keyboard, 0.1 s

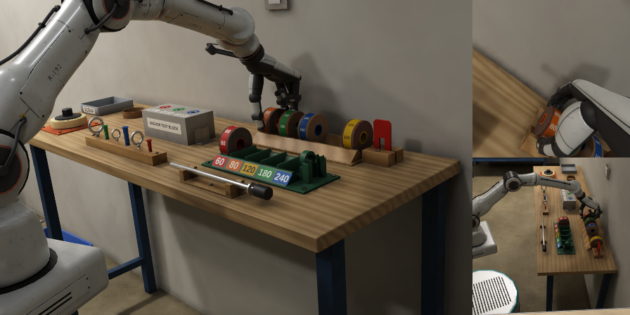R 71 357 1459, 1 100 0, 74 -1 67, 75, tips 21 17 176, 34 114 178, 9 114 178, -14 57 93, -30 55 85. Base. Camera 417, -3 30 95, 100 9 0

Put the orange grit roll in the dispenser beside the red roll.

> x17 thumb 0 11 -2 index 0 -6 0 middle 0 -5 -1 ring 0 0 -2 little 0 0 -1
